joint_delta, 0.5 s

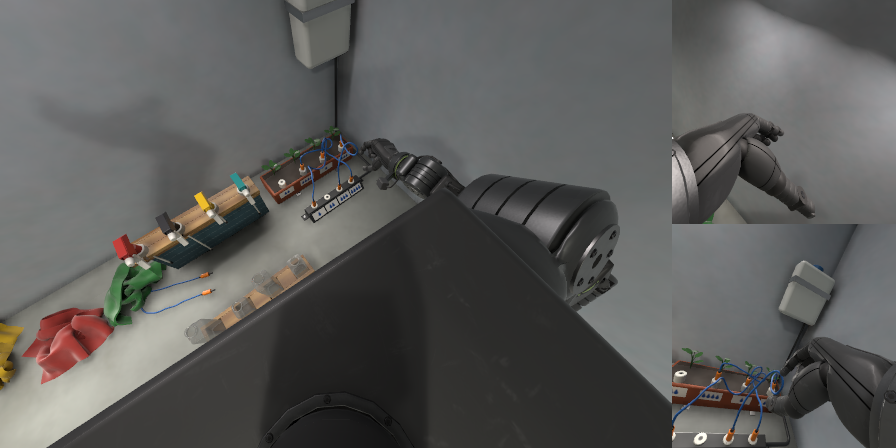R joints -39 37 16 132 11 -32 53, 404 -334 287, 51 21 -83, 84 -33 44, 18, tips 12 18 104, 13 61 105, 5 36 62, -8 33 55, -18 33 50. L joints 47 95 -6 143 61 -68 138, 434 280 710, 77 -56 -31, -60 -80 -3, 81, tips 13 10 103, 18 -89 104, 3 -89 105, -11 -90 102, -24 -88 86. Torso joints 916. Base. Head -34 66. Camera 101 -34 783, 34 -23 -91, -56 -83 0

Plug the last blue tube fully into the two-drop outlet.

R501498499502498497500501t500499500i500501500m500501500r500500499l500500500 L509512486499502513504500 B497548500
